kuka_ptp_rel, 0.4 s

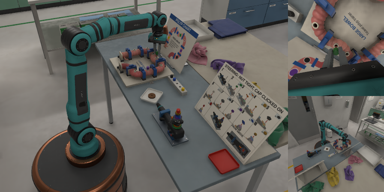R joints 2 2 97 0 81 -35, 678 -20 965, 0 0 -100, -54 84 0, 17. Base. Camera -420 -1108 1848, 52 58 -63, 74 -67 0

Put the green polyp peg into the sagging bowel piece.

PTP_REL {A1 -0.01, A2 0.08, A3 0.98, A4 0.00, A5 -1.06, A6 0.01}
GRIP(0.0)
